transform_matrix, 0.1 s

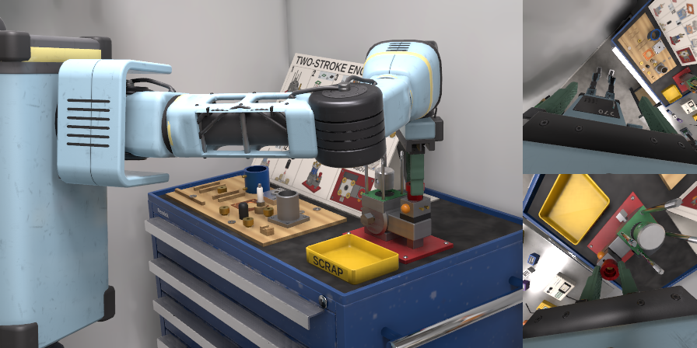R 320 -609 121, 0 0 -100, 93 37 0, 29. L 361 -10 478, 0 0 -100, 0 -100 0, 110. Base. Camera -997 -889 558, 88 37 -29, 37 -93 -6
right matrix: -0.369 0.929 0.001 0.320 0.929 0.369 -0.004 -0.609 -0.004 0.000 -1.000 0.121; gripper: 0.029
left matrix: 1.000 0.000 0.004 0.361 0.000 -1.000 0.002 -0.010 0.004 -0.002 -1.000 0.478; gripper: 0.110
base: 0.000 0.000 0.000

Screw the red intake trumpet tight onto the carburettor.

right matrix: -0.316 0.949 0.002 0.320 0.949 0.316 0.001 -0.609 0.000 0.002 -1.000 0.121; gripper: 0.019
